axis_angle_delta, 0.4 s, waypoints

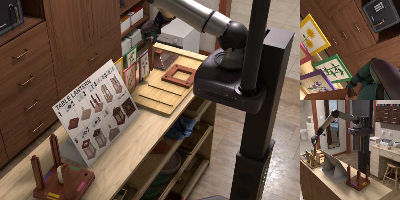R 578 -295 1092, 5 -29 -96, 98 17 0, 8, tips 16 29 124, 15 61 126, 7 44 65, -10 42 57, -22 41 53. Base. Camera -349 1366 2148, 39 -70 -60, -87 -49 0

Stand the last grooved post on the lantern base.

position: -1.4 7.7 3.3; rotation: -0.05 -0.02 1.00 20.9; gripper: 0.0; thumb: 0.1 1.4 -0.4; index: 0.2 -1.3 -0.4; middle: 0.0 0.1 -0.1; ring: 0.0 0.0 0.0; little: 0.0 0.1 -0.1
base: 0.0 0.1 0.0
